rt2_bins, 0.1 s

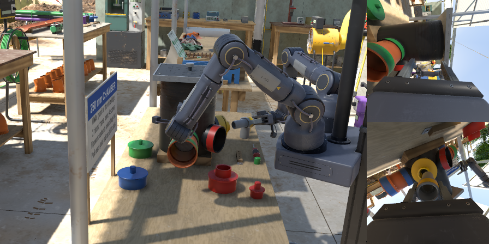R 455 -263 787, 50 86 -5, -81 49 33, 50. L 495 273 954, 45 -89 0, -15 -8 99, 69. Base. Camera -325 1644 1420, 49 -82 -30, -85 -52 4

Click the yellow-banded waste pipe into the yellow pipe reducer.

0 131 131 124 130 126 128 160 128 128 128 128 128 128 94 128 128 128
